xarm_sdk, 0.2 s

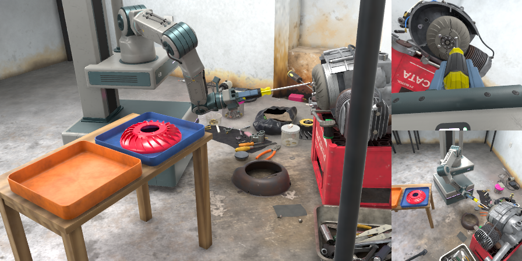R 555 -56 394, 98 12 18, -1 -81 59, 31. Base. Camera 746 -1589 952, -25 87 -42, 97 25 -6
arm.set_servo_cartesian([554.7, -56.3, 393.7, 72.9, -52.0, 110.6])
arm.set_gripper_position(238)
base.move(0.0, 0.0, 0.0)

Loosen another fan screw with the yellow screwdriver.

arm.set_servo_cartesian([555.3, -55.6, 394.5, 25.2, -78.2, 161.6])
arm.set_gripper_position(163)
base.move(0.1, 0.0, 0.0)
